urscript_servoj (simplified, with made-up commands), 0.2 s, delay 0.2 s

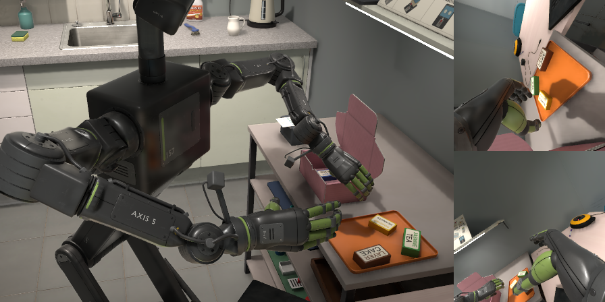R joints -40 123 22 110 64 33 110, 495 -154 368, -2 97 -23, 98 7 21, 96, tips 15 -12 123, 21 106 124, 4 106 125, -13 107 122, -28 104 102. L joints 57 80 -81 127 16 -47 27, 463 340 110, 43 44 -79, -77 63 -7, 52, tips 15 -13 124, 21 -80 126, 4 -80 125, -12 -80 122, -28 -83 109. Torso joints 428. Base. Camera 753 -865 897, -45 75 -49, 85 52 2
right: servoj([-0.7053, 2.1492, 0.3921, 1.9164, 1.1163, 0.5740, 1.9231])
right: rq_move(0)
right: set_thumb([0.015, -0.012, 0.123])
right: set_index([0.021, 0.106, 0.124])
right: set_middle([0.004, 0.106, 0.125])
right: set_ring([-0.013, 0.107, 0.122])
right: set_little([-0.028, 0.104, 0.102])
left: servoj([1.0002, 1.3960, -1.4166, 2.2105, 0.2830, -0.8116, 0.4756])
left: rq_move(116)
left: set_thumb([0.015, -0.013, 0.124])
left: set_index([0.021, -0.080, 0.126])
left: set_middle([0.004, -0.080, 0.125])
left: set_ring([-0.012, -0.080, 0.122])
left: set_little([-0.028, -0.083, 0.109])
set_torso([0.428])
set_base([0.000, 0.000, 0.0000])

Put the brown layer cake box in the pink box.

right: servoj([-0.7008, 2.1476, 0.3902, 1.9188, 1.1145, 0.5734, 1.9249])
left: servoj([1.0653, 1.0012, -1.4319, 2.0402, 0.2555, -1.0691, 0.5211])
left: set_index([0.021, -0.081, 0.126])
set_base([0.000, 0.000, -0.0001])
